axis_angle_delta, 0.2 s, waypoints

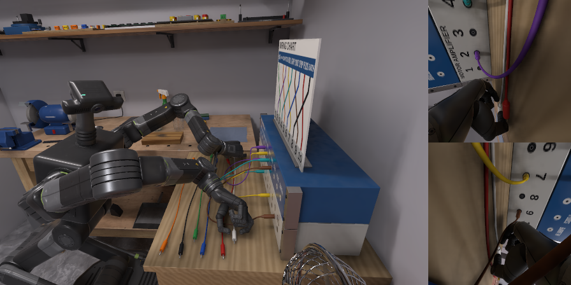R 611 -216 6, 4 -81 -59, 100 4 0, 13, tips 17 28 107, 17 67 108, 7 44 74, -10 40 66, -22 39 59. L 610 275 5, 0 80 -60, -100 0 0, 12, tips 17 -28 106, 17 -66 108, 7 -44 74, -10 -40 66, -21 -39 60. Base. Camera 612 -694 513, -9 91 -41, 100 8 -4

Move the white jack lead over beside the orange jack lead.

right position: 0.1 0.0 -0.5; rotation: -0.17 0.81 0.56 0.2; gripper: 1.3; thumb: 0.1 0.0 0.0; index: 0.0 -0.1 0.0; middle: 0.0 0.0 0.0; ring: 0.0 -0.1 0.0; little: 0.1 0.0 0.0
left position: 0.1 0.0 -0.4; rotation: -0.09 0.74 -0.67 0.2; gripper: 1.2; thumb: 0.0 0.1 0.0; index: 0.0 0.0 0.0; middle: 0.0 0.0 0.0; ring: 0.0 0.0 0.0; little: 0.0 0.0 0.0
base: 0.0 0.0 0.0
